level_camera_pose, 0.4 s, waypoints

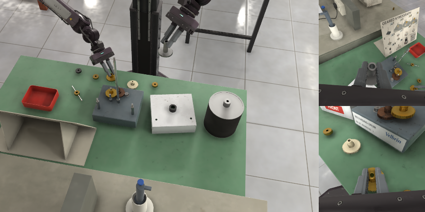R -196 1233 1121, 47 64 -60, -79 0 -62, 13. L 58 816 900, -55 64 -53, -69 0 72, 17. Base. Camera 2025, 3 80 60, 100 -4 0
R451808530547564440421500438013 L514704475445564447431500572017 B500500500

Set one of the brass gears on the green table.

R451808530547564440422500438030 L514704475445564447431500572000
